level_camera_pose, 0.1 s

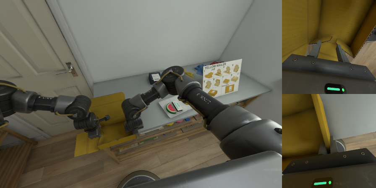R -49 664 300, -6 98 21, 95 -1 30, 9. L -264 618 270, -5 98 19, 28 20 -94, 49. Base. Head -11 46. Camera 1514, 0 72 69, 100 0 0
R488666325494598521595499530009 L434655318495598519528520406049 B500500500 E500500

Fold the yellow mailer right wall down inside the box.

R487666325494598520596500530004 L433655317494598519528520406051
